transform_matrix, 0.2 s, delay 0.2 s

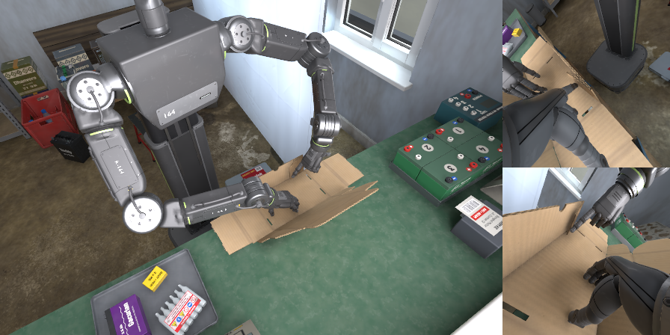R 388 112 774, 0 1 -100, 21 98 1, 56, tips 12 4 104, 18 72 105, 3 73 105, -10 74 102, -24 76 92. L 347 312 799, 8 42 -90, 15 89 43, 81, tips 15 26 96, 28 -122 79, 4 -34 54, -8 -32 50, -20 -31 45. Base. Camera 787 -253 1616, -55 36 -75, 62 78 -8
right matrix: -0.979 0.206 0.002 0.388 0.206 0.979 0.005 0.112 -0.001 0.006 -1.000 0.774; gripper: 0.056; thumb: 0.012 0.004 0.104; index: 0.018 0.072 0.105; middle: 0.003 0.073 0.105; ring: -0.010 0.074 0.102; little: -0.024 0.076 0.092
left matrix: -0.985 0.154 0.078 0.347 0.172 0.891 0.420 0.312 -0.005 0.427 -0.904 0.799; gripper: 0.081; thumb: 0.015 0.026 0.096; index: 0.028 -0.122 0.079; middle: 0.004 -0.034 0.054; ring: -0.008 -0.032 0.050; little: -0.020 -0.031 0.045
base: 0.000 0.000 0.000

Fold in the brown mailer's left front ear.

right matrix: -0.978 0.208 0.001 0.389 0.208 0.978 -0.001 0.109 -0.001 -0.001 -1.000 0.763; gripper: 0.055; thumb: 0.012 0.006 0.105; index: 0.018 0.073 0.105; middle: 0.003 0.074 0.105; little: -0.023 0.075 0.091
left matrix: -0.994 0.094 0.048 0.379 0.106 0.900 0.423 0.347 -0.003 0.426 -0.905 0.801; gripper: 0.080; thumb: 0.015 0.027 0.096; index: 0.013 -0.125 0.074; ring: -0.008 -0.031 0.050
